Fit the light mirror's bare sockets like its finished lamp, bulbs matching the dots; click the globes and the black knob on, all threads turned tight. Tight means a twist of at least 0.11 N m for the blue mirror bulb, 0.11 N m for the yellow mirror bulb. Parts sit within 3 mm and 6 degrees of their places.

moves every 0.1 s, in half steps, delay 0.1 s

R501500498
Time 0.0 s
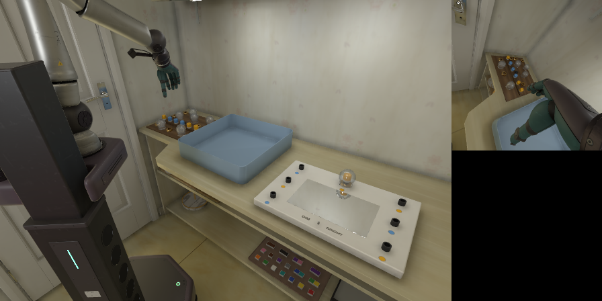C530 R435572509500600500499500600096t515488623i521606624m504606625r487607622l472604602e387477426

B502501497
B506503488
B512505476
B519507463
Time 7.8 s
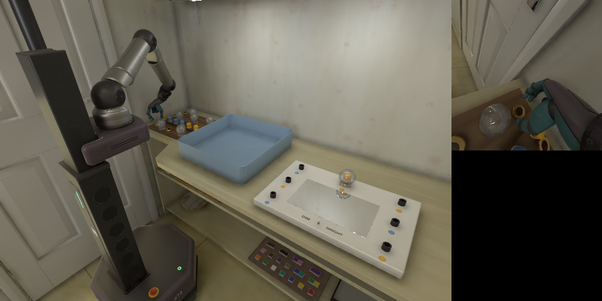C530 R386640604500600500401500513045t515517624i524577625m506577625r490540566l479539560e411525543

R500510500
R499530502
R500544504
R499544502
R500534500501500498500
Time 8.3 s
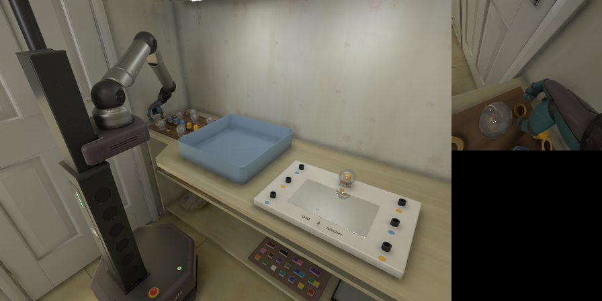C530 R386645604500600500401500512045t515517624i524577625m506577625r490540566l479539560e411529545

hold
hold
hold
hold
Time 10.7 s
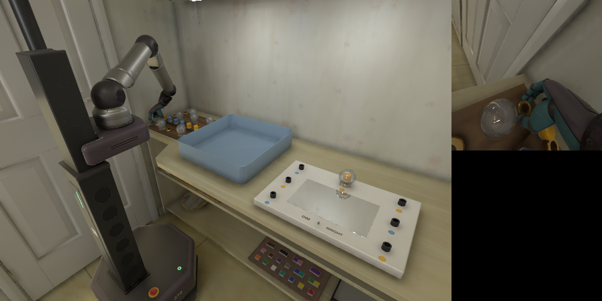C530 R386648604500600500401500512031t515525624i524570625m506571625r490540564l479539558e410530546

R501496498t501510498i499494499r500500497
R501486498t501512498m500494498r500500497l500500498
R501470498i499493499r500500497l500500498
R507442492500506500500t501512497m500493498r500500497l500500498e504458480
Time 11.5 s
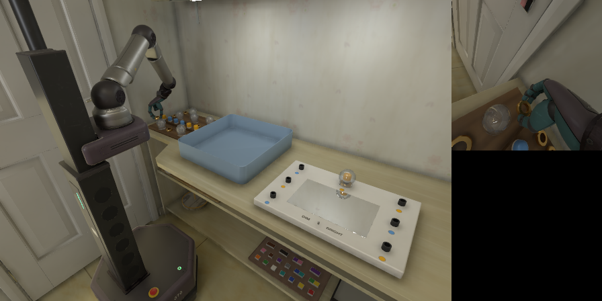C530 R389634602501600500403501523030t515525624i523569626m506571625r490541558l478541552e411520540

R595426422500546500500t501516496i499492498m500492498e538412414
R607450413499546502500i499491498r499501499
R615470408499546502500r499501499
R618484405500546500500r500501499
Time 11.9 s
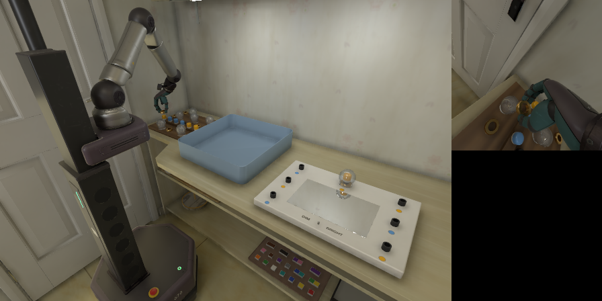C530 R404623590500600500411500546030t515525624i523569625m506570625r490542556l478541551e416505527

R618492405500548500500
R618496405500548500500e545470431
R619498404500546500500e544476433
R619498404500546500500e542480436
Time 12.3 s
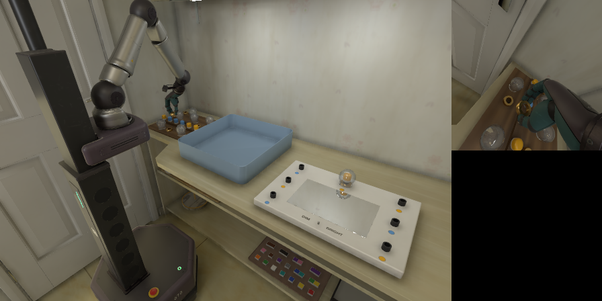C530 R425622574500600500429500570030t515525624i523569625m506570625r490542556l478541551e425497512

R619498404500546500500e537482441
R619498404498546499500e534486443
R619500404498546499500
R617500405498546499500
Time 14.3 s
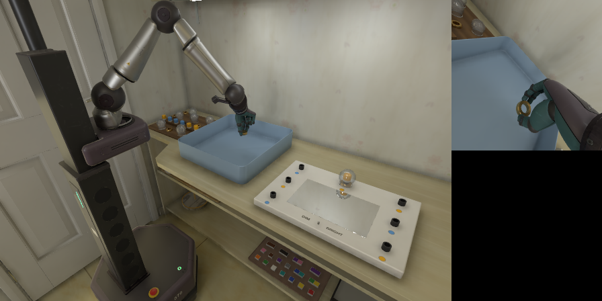C530 R518621501500600500545500589030t515525624i523569625m506570625r490542556l478541551e451503483

R616498406500546500500
R617498407501548498500
R617498407499548497500
R617498407499548497500e545556481
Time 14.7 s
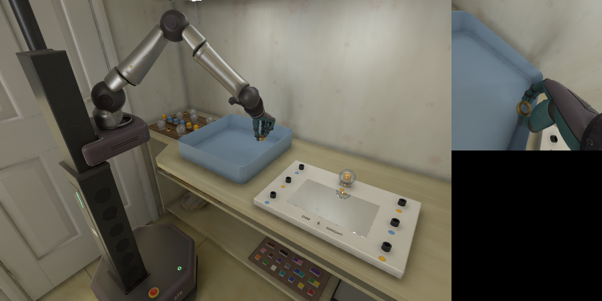C530 R537622486499600500566500575030t515525624i523569625m506570625r490542556l478541551e458510480

R617500407499546497500
R617506409501546498500
R615516408500546500500
R609532414500546500500
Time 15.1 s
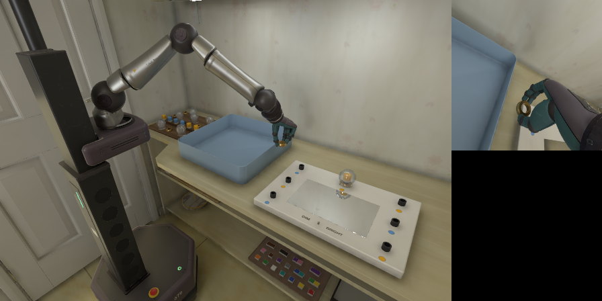C530 R556622471500600500583500555030t515525624i523569625m506570625r490542556l478541551e466519477

R598552422498546499500
R576566441499538497500t502516496m499492497r499501500
R548570463499528497500
R524554481
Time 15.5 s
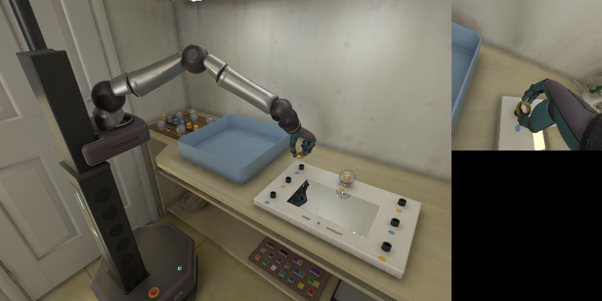C530 R572630459499600500594501534030t515525624i523569625m506570625r490543556l478541551e473536475

R508532493
R501514498
hold
hold
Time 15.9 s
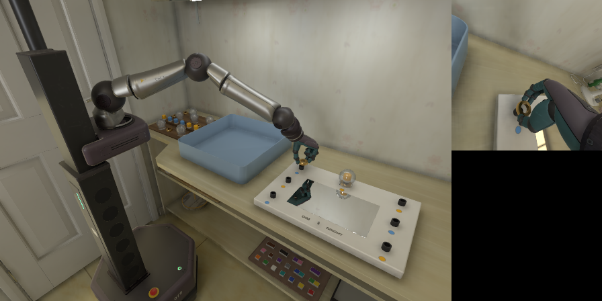C530 R574636457500600500595500530030t515525624i523569625m505570625r489543556l478541551e475543474

hold
R497498501500502500500
hold
R496498500
R494498499
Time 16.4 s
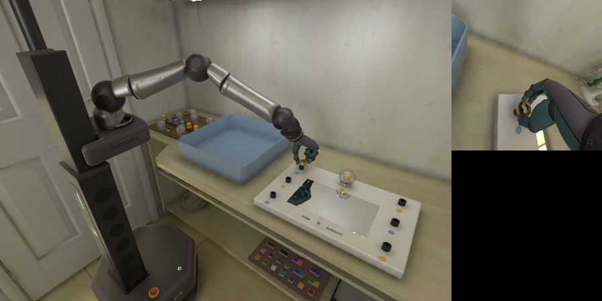C530 R574636457500600500596500529030t515525624i523569625m505570625r489543556l478541551e476543474

R491500500
R491506500
R494512499
R496514500e503506490
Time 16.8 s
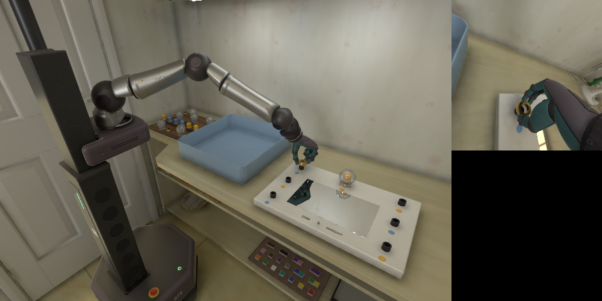C530 R573637457500600500596500529030t515525624i523569625m505570625r489543556l478541551e475543474

R498514499
hold
R498504499
hold
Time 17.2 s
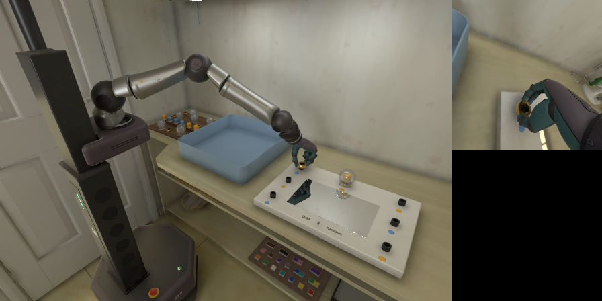C530 R573639457500600500596500529030t515525624i523569625m505570625r489543556l478541551e476544473

hold
hold
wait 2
R496496500t500516496m501493498
R495496502
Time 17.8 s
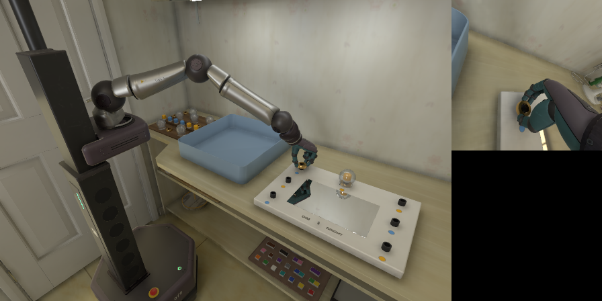C530 R573640457500600500596500529030t516525624i523569625m506570625r489543556l478541551e476544473

hold
hold
hold
R497498501
R497508501
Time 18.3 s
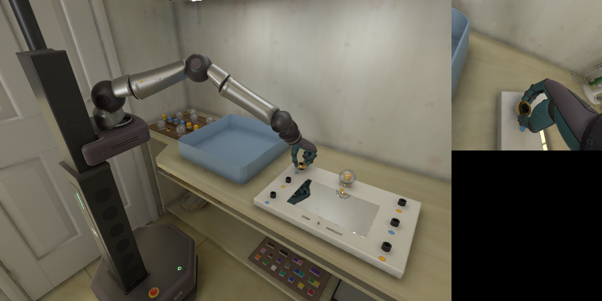C530 R573639457500600500596500529030t515525624i524569625m506570625r489543556l478541551e476543473

R497518501
R497518501
hold
hold
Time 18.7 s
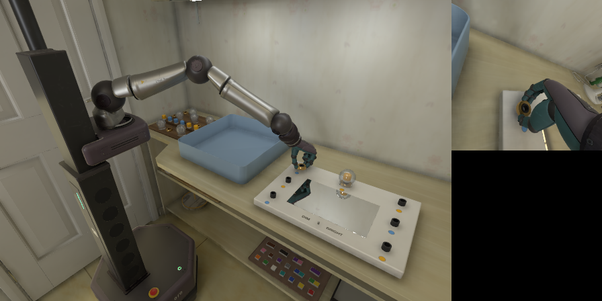C530 R573642457500600500596500529030t514525624i524569625m506570625r489543556l478541551e476545473

hold
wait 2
Rt502512497i499493498m500494498
R498498499500498500500t501504499i500498499m500498499
Rt500499500i500501500m500501500
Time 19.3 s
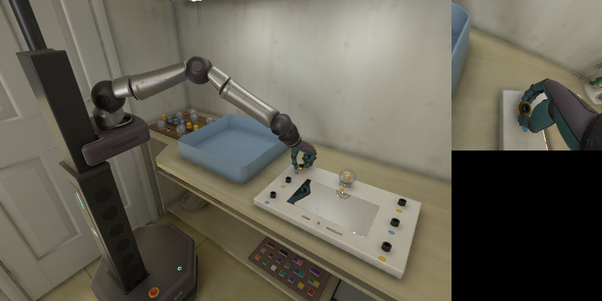C530 R573642457500600500596500529030t514524624i524569625m506570625r489543556l478541551e476545473

R496492498500500500500t500497500i500503500m500503500
R496472500t500496500i500505500m500505500
R493446505t500492500i500508500m500508500r500498503l500500503
R481416522501494498500t501494500i500505500m500504500r500499503l500499503
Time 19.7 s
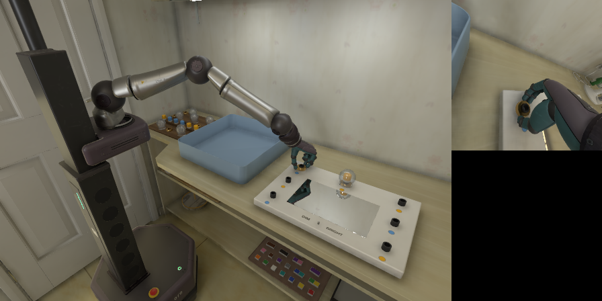C530 R573641457500600500596500529036t514521624i524572625m506574625r489543556l478541551e476545473

R466398541501490498500t501497500r500498506l501498506
R444404568500486500500r500500504l501499503
R426422589500484500500r500500504l500500503e448396549
R414446606500482500500r500500502l500500502e443402549
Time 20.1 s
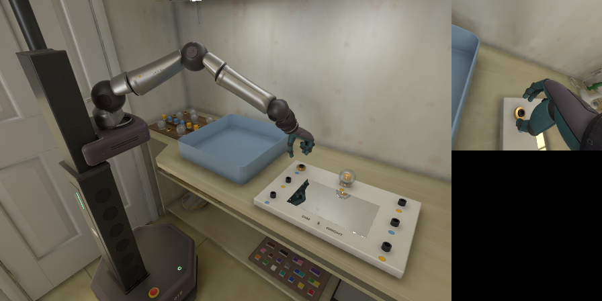C530 R567626464500600500594499534046t515516624i524577625m506578625r490541562l478540557e470528480

R408464613500482500500r500500502e443412546
R405480619499482502500r500500502l501500501e444424544
R402490620499482502500l501500501e445436542
R402496620499482502500r500499501e446444539
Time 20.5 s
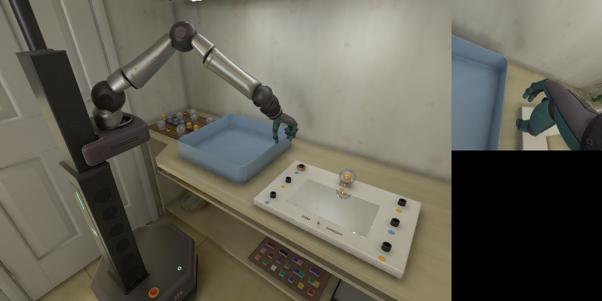C530 R555621480501600500591499542046t515516624i524577625m506578625r490541565l478540558e463517485

R402498620500482500500l500499501
R402498620500482500500r500499501
R402498620500482500500
R402498620502482501500
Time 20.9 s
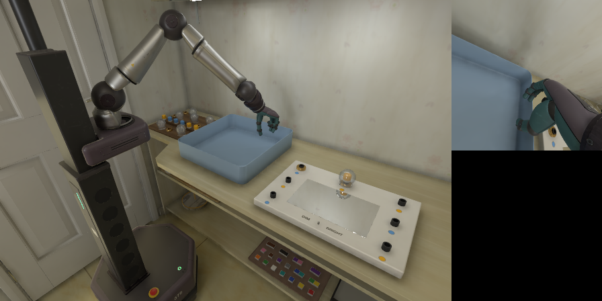C530 R540620499501600500586499550046t515516624i524577625m506578625r490540566l478539560e454508491

R403500618502482501500
R403500618500482500500e456470526
R403500618499482502500e459474525
R403498618499482502500e460478526
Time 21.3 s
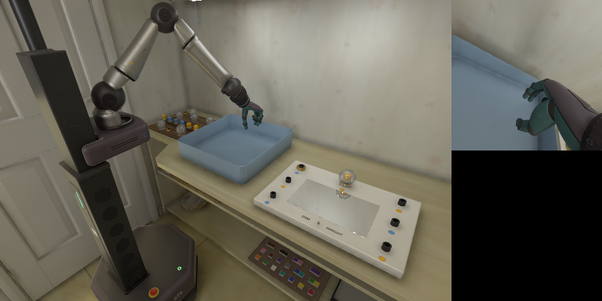C530 R523620521501600500580499560046t515516624i524577625m506578625r490540566l478539560e445501496

R405498619500482500500e461482529
R403498618500484500500
R403500618500484500500
R403498618500482500500
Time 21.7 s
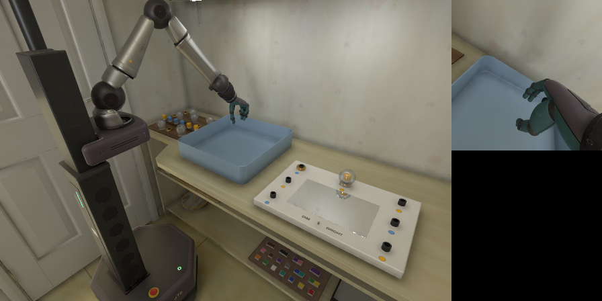C530 R510620538500600500575500566046t515516624i524577625m506578625r490540566l478539560e440499500

R403500618500482500500
R403500618502482501500
R406500617502484501500e478502527
R415500604500484500500e508506502
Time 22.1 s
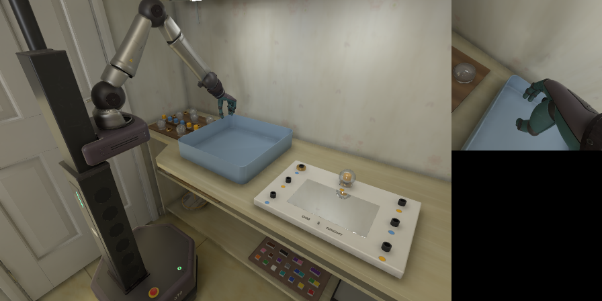C530 R495620557500600500568500573046t515516624i524577625m506578625r490540566l478539560e434498506

R425498591500486500500e531510481
R434496582500488500500e534514484
R428496588502488501500e521518503
R419498601502486501500
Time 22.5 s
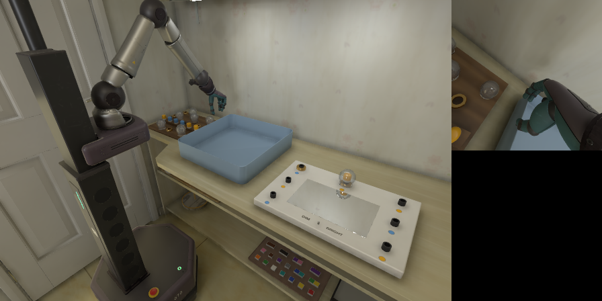C530 R483621573500600500562500578046t515516624i524577625m506578625r490540566l478539560e436499505

R410498610502484501500
R407498615500482500500
R404498616500482500500
R403498618500482500500e501540551
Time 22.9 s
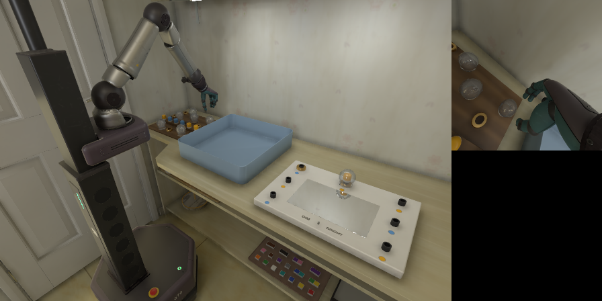C530 R468620593500600500554500584046t515516624i524577625m506578625r490540566l478539560e437504511

R405498619500482500500e500546555
R405498619502482501500e498550558
R406498617502482501500e494556561
R404498616502484501500e488560564
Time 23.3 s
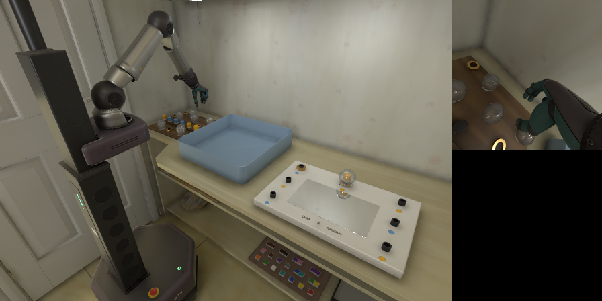C530 R454620610500600499547500588046t515516624i524577625m506578625r490540566l478539560e437510518

R405502614500484500500e484568566
R405508614500484500500e479576571
R408520613501482498500
R411534611503482499500
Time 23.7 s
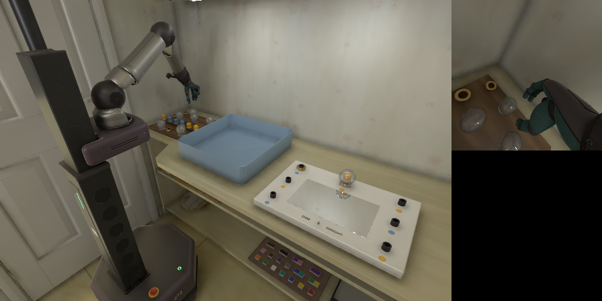C530 R439621629500600499538501592046t515516624i524577625m506578625r490540566l478539560e435520528

R421560598503482499500
R435580581502484501500
R455588553502488501500
R475578529502492501500
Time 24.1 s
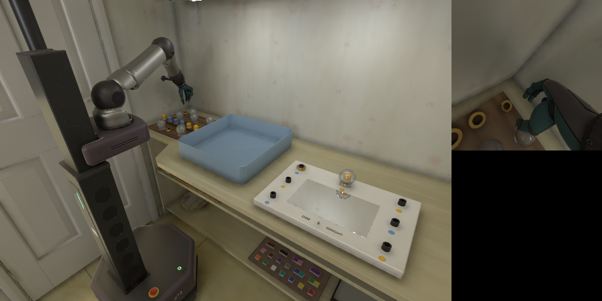C530 R426629646500600499529500596046t515516624i524577625m506578625r490540566l478539560e430536540

R489554512
R496528503
R501510498501498498500
hold
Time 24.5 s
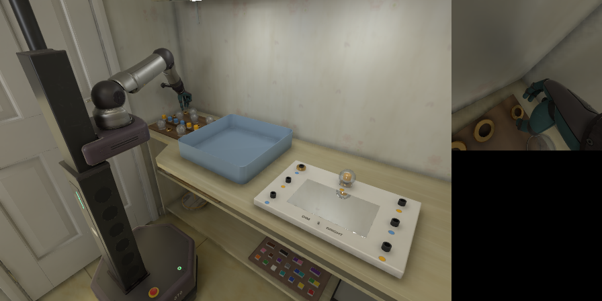C530 R423639650500600500526500597046t515516624i524577625m506578625r490540566l478539560e427545544

hold
hold
R499498497
hold
hold
R500498496
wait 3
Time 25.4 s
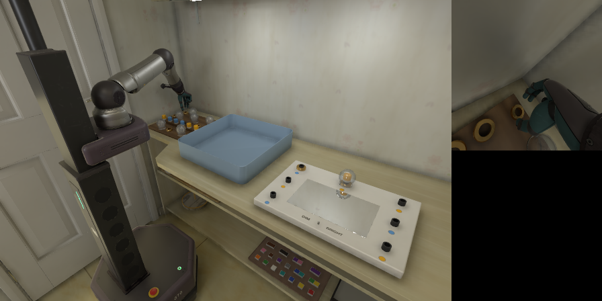C530 R423640649501600500525500597046t515516624i524577625m506578625r490540566l478539560e427545544

R502518496
R501536494e504530505
R501546494e503538506
R500540496e502534505
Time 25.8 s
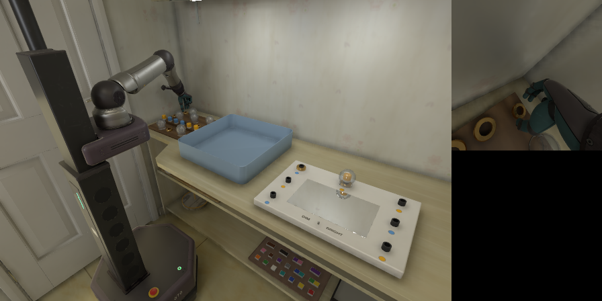C530 R423644649501600500525500597046t515516624i524577625m506578625r490540566l478539560e427547545

R502526496e498522504
hold
hold
R499500497
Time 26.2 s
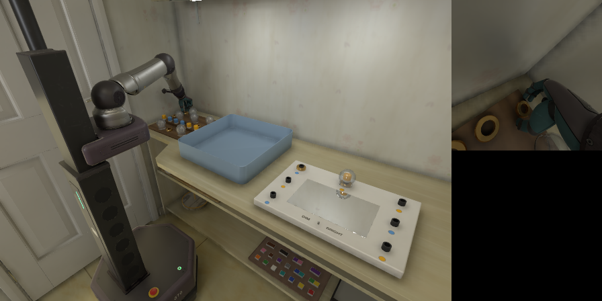C530 R423648649501600500525500597046t515516624i524577625m506578625r490540566l478539560e427551545

hold
hold
Rt500505500i500495500m500495500
hold
Rt500505500i500495500m500495500
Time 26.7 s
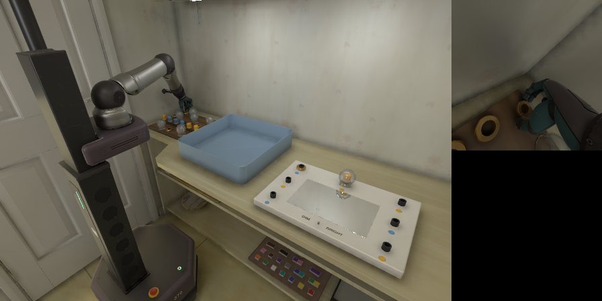C530 R423648649501600500525500597041t515518624i524575625m506575625r490540566l478539560e427551546

Rt500504500i500495500m500495500
Rt500504500i500495500m500495500
Rt500504500i500495500m500495500
Rt500502500i500499500m500499500
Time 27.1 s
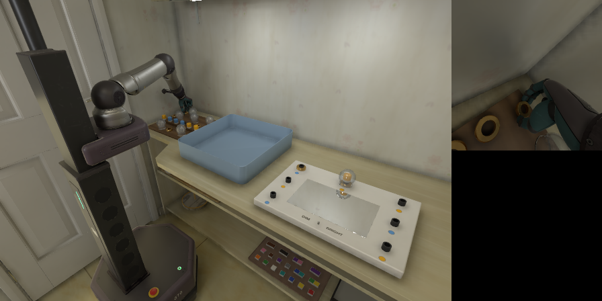C530 R423648649501600500525500597032t515522625i524568626m506569626r490540566l478539560e427551546

Rt500509498i499497499m500497499r500500498l501501498
Rt501516496i499494498m500494497r500500497
Rt501518495i499492498m499493497l501501497
Rt501518496i499491498m499491497r500500497
R499496497t501517496r500500497l501500498
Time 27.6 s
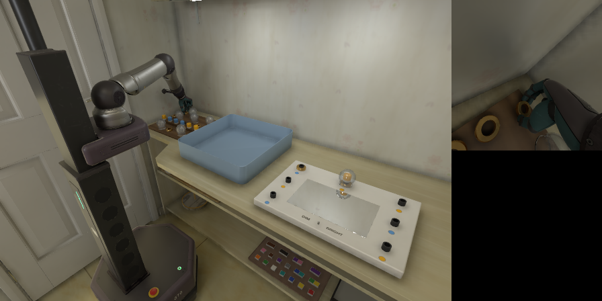C530 R423648649501600500525500597030t515524624i524569625m506569625r490540564l479540557e427551546

R499486497r500500497l500500498
R499472497r500500497l500500498
R504446493
R510416482502502501500r500501497l500501498
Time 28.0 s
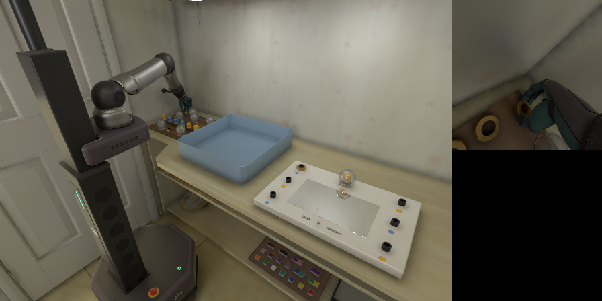C530 R423646649500600500525500597029t515524624i524569625m506569625r490540560l479540554e427548545

R519396462
R529388439500504500500
R541400413r500501498l500501498e539388433
R551422391499504502500e541390422
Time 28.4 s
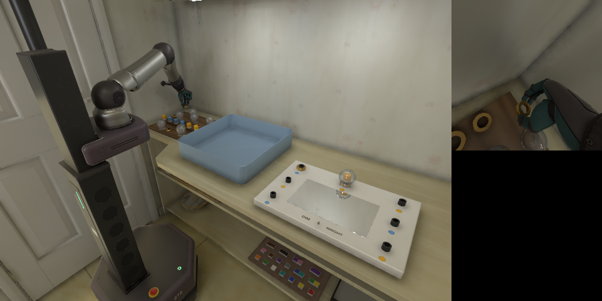C530 R425633645500600501526499597029t515524624i524569625m506569625r490541558l478541553e430536540

R559446377499504502500e537398416
R562466367499504502500i499490498r500502499e528406417
R564482364498504499500e519416419
R565492362498504499500e512426424
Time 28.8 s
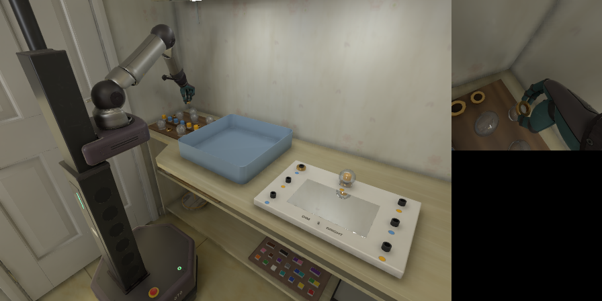C530 R434622627500600501528499596029t515524624i524569625m506569625r490542556l478542551e435519528

R566498360500504500500
R566500360499504502500
R561500369499504502500
R551500387497504501500e464450471
